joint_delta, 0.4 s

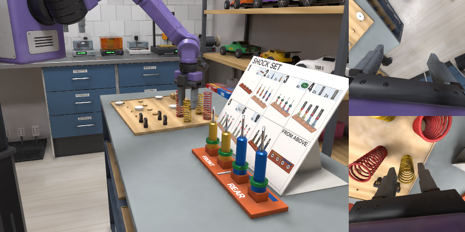R joints 113 -6 -42 104 84 -50 124, 419 -457 900, 0 1 -100, -16 -99 -1, 45. L joints 155 13 23 102 -4 -72 49, 490 165 1153, 0 0 -100, 0 100 0, 94. Torso joints 836. Base. Camera -593 -950 1220, 83 45 -31, 48 -88 0

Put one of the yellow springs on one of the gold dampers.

R485498498495518500492500 L500500500499501499500500 B500500500
